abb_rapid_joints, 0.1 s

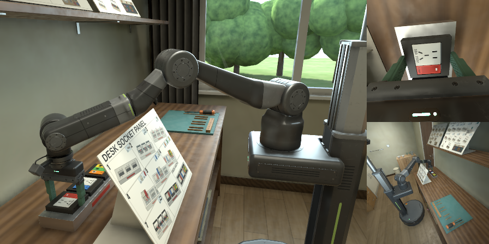R joints -36 80 27 0 73 126, 702 387 64, 0 0 -100, 100 1 0, 85. Torso joints 519. Base. Camera 214 999 541, 20 -93 -32, -98 -21 0
MoveAbsJ [-36.1,80.1,27.1,-0.3,72.7,125.9], vmax, fine, tool0;
g_MoveTo 84.9;
Set_torso [519.4];
Set_base [0.0,0.0,0.0];

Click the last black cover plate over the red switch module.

MoveAbsJ [-36.1,80.5,26.9,-0.4,72.5,125.9], vmax, fine, tool0;
g_MoveTo 75.0;
Set_base [-0.1,0.0,0.0];
